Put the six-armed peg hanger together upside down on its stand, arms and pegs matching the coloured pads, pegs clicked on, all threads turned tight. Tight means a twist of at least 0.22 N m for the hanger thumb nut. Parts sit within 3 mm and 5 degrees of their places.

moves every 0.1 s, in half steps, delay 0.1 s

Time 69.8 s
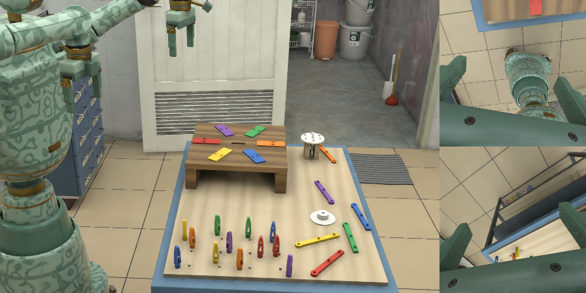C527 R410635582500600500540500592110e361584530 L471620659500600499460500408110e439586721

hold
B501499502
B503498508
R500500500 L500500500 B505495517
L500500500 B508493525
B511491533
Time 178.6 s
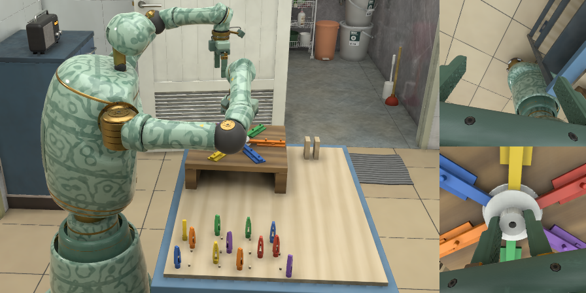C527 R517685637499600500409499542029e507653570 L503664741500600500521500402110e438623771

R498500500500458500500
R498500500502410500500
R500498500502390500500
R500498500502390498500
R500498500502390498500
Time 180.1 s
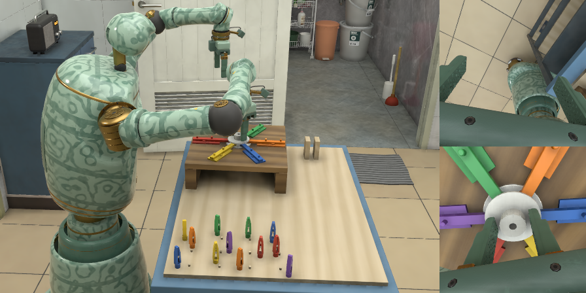C527 R517686637499600500571501430040e504637567 L503664741500600500521500402110e438623771

R498498500500484500460
R498500500500542500500
R500500500500588500500e506522501
R500500500498608500500
R498500500498614500500
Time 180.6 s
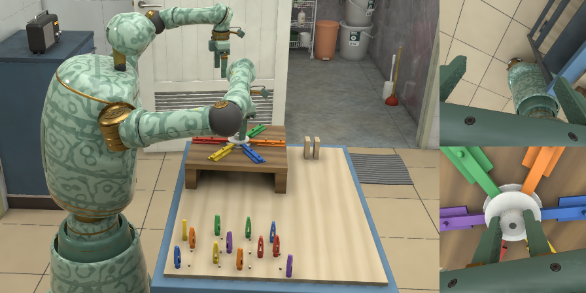C527 R517685638499600500535500406027e505639567 L503664741500600500521500402110e438623771

R498500500500614500500
R498500500500612500500
R498500500498610502500
R498500500498610502500
R498500500498612500500
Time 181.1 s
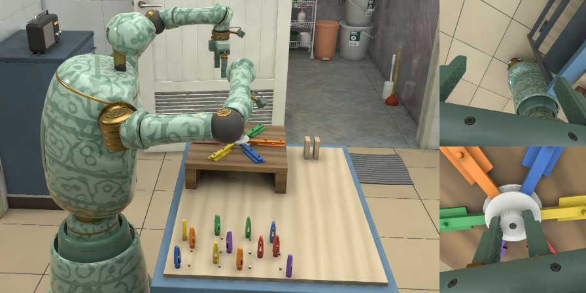C527 R517685637499600500436500423027e506644568 L503664741500600500521500402110e438623771

R498500502500604500500
R500500502500566502500
R500500502500528502500
R498498500500496500500
hold
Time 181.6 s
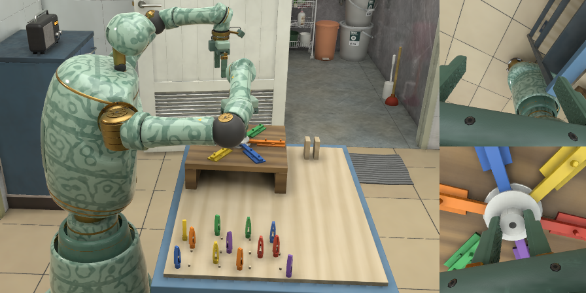C527 R517685637499600500408499460028e506647568 L503664741500600500521500402110e438623771

hold
hold
hold
R500498500500534500500
R500498500500562500500
R498500500500550500500
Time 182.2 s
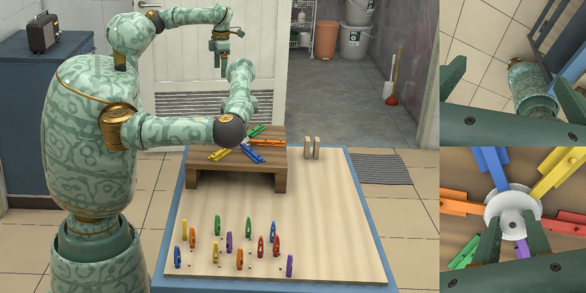C527 R517685637499600501402499479029e507648568 L503664741500600500521500402110e438623771

R498500500500522500500
hold
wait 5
R498500498500502500517
hold
hold
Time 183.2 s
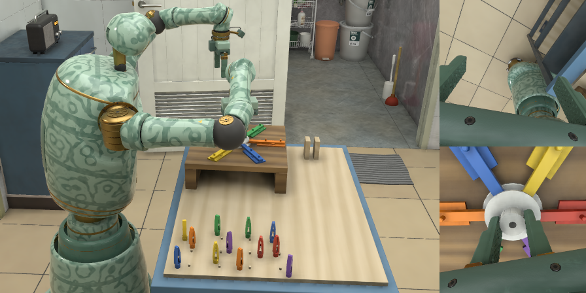C527 R517686637500600501401500487045e507649568 L503664741500600500521500402110e438623771

hold
R498486502
R498462500
R498448489500494500500
R498452471500486500500
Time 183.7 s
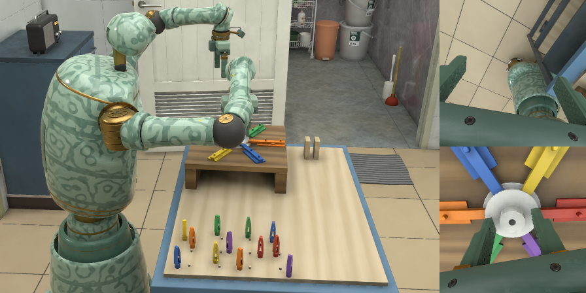C527 R517681637500600501401500487046e506644568 L503664741500600500521500402110e438623771

R501470441500474500500
R502492406500458500500
R503508384500448500500
R501514375500444500500
R501516373500442498478
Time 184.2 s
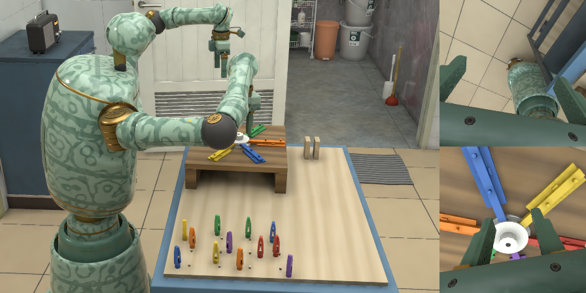C527 R518677615499600501411500454046e495642546 L503664741500600500521500402110e438623771

R502516371498440500500
R502516371498440500500
R502516371498442500500
R504518372498442498500
R504516372498440498500
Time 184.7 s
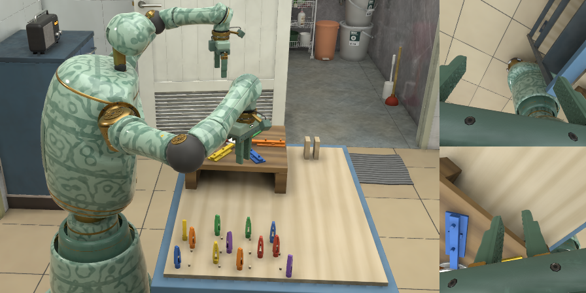C527 R518681581500600501448500415024e474646524 L503664741500600500521500402110e438623771

R504516370498440500500
R504518372498442500500
R502524380498446500500
R502532396498452500500
R502540425498466500500
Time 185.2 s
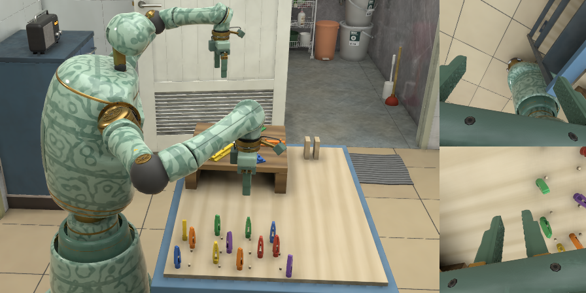C527 R519687548500600501498501400024e457652515 L503664741500600500521500402110e438623771

R501542457498482500500
R500532484
R499514496498498500500
hold
hold
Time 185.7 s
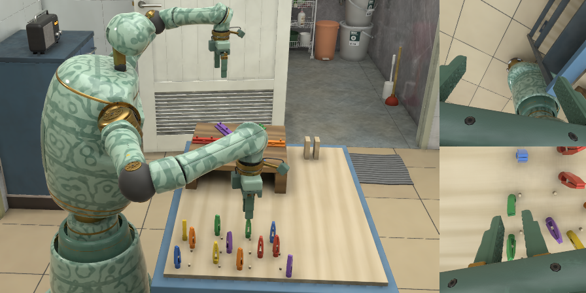C527 R519695540500600500512500401024e454654514 L503664741500600500521500402110e438623771

hold
hold
R500498500
R502498500
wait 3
R500522502500506498500
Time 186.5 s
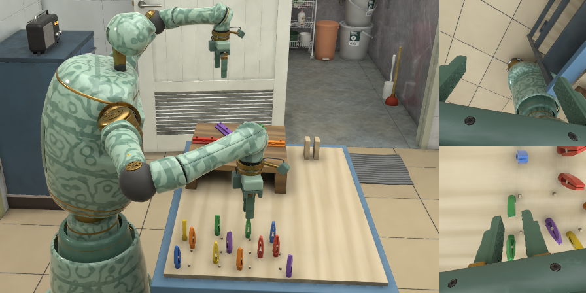C527 R519695540500600500511500401024e454654514 L503664741500600500521500402110e438623771

R500544502500512498500
R500542502
R500528502
R498514500
hold
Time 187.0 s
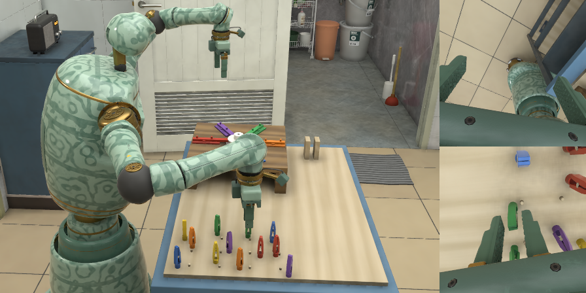C527 R520703540500600500506500400024e453655513 L503664741500600500521500402110e438623771

R500498500
R500498500500500500476
hold
hold
hold
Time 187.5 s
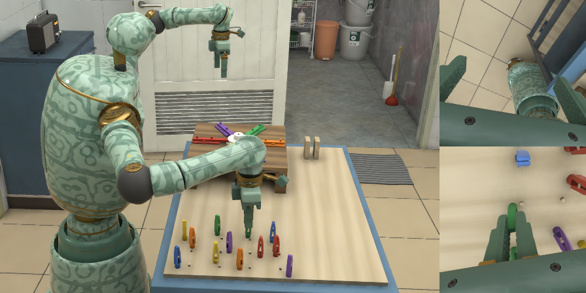C527 R519704540500600500506500400009e453655513 L503664741500600500521500402110e438623771

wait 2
R500470502
R500440508
R503418531500494500500
R506410557500488502500
R510418586500482502500
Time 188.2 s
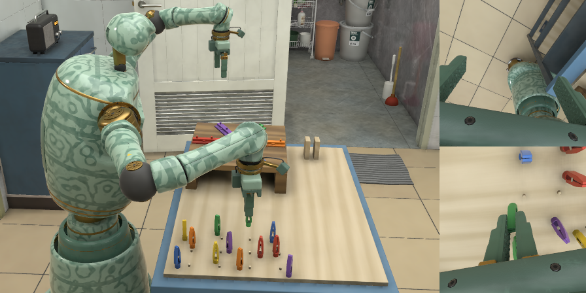C527 R520690545501600500509500400009e458652515 L503664741500600500521500402110e438623771

R513434607500478500500e566456533 Le500500500
R515454618500476500500
R516468622500474500500
R515478626500474500500
R517480629502474500500
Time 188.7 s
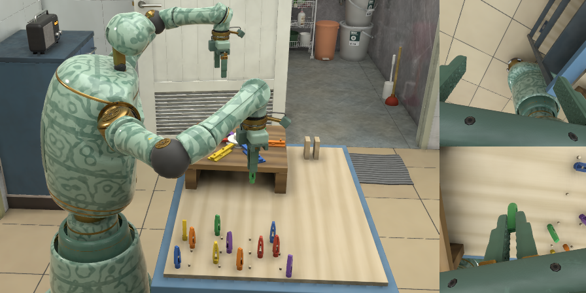C527 R524676575500600499530499405009e478641528 L503664741500600500521500402110e438623771

R517482629502474500500
R517482629502472498500
R517482629502474498500
R516482631502474500500
R517482629502474500500
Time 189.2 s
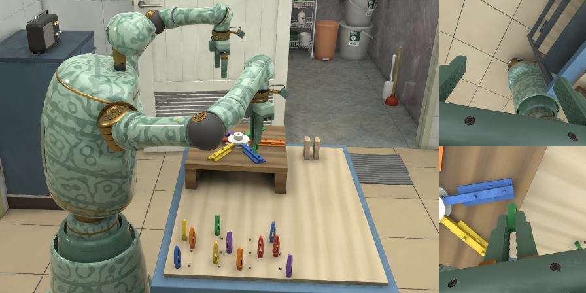C527 R529671609500600499552499415009e497634552 L503664741500600500521500402110e438623771

R517482629502472498500
R517482629502472498500
R519482627500474498500
R519484627500474498500
R518490623502476498500
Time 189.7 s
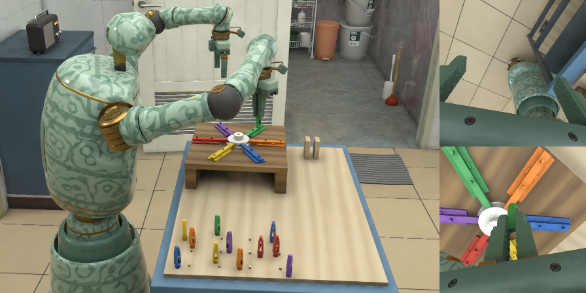C527 R534666644499600499572500431009e504627585 L503664741500600500521500402110e438623771

R514510603502480498500
R512530576502484498500
R509542545502490498500
R506542520
R503528505
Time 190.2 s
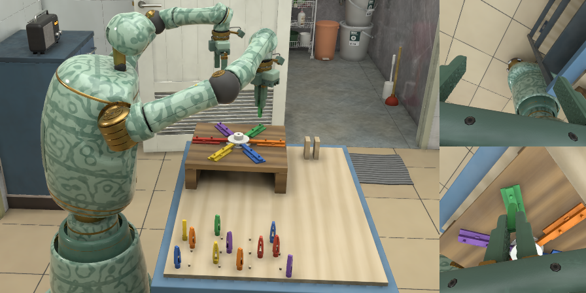C527 R536672665500600499581500442009e504631602 L503664741500600500521500402110e438623771

hold
hold
hold
R500504498500498500500
R500508498
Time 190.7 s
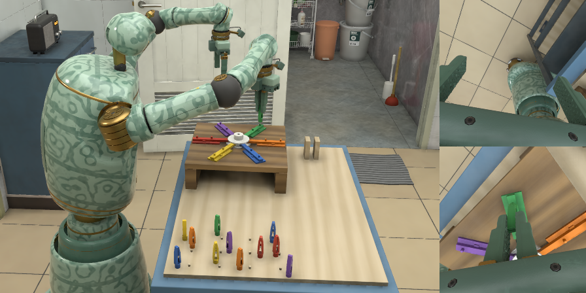C527 R537674665500600500582500442009e505632602 L503664741500600500521500402110e438623771

R498512500502498498500
R498514500
R500522498500500500500
R500530498
R502528500
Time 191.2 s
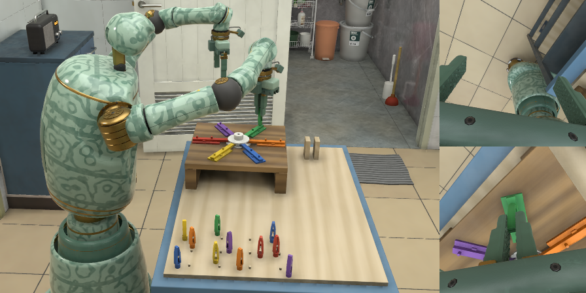C527 R536678665501600501582500443009e506634600 L503664741500600500521500402110e438623771

hold
hold
R502508498
R502502498
R502500498
R500500500500500498521
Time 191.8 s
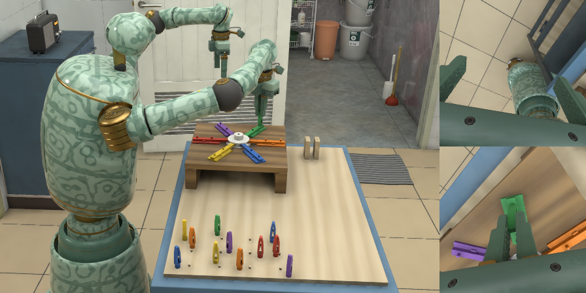C527 R537678665500600501582500443009e506634601 L503664741500600500521500402110e438623771

R500500500
R500500500500500500500
hold
R498494500
R498472498
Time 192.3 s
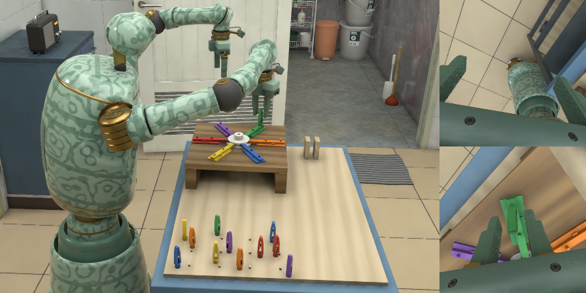C527 R537678665500600501582500443030e506634601 L503664741500600500521500402110e438623771

R497452495
R492450480
R485462458
R476484423
R468506395
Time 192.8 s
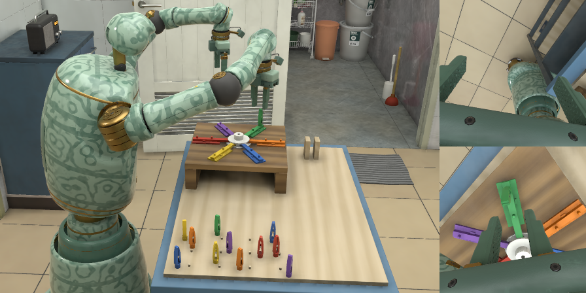C527 R534668656501600501582500443030e505628591 L503664741500600500521500402110e438623771

R463516379e498522370
R462520377e488526377
R460522376
R458520374498500502494
R458520374
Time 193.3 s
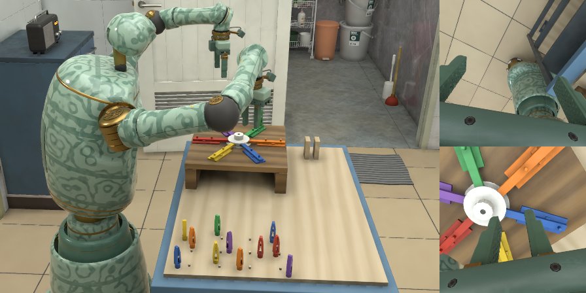C527 R524673623501600501582499443024e499634557 L503664741500600500521500402110e438623771

R460522374
R462522375
R460522374
R460520376
R460520376500500502500
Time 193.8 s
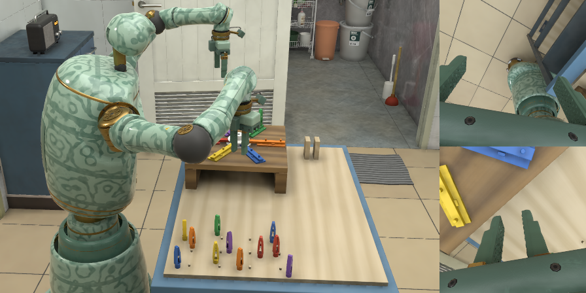C527 R514679590501600501582499443024e479641528 L503664741500600500521500402110e438623771

R460522374
R460522374
R462520375
R462522377
R467532390
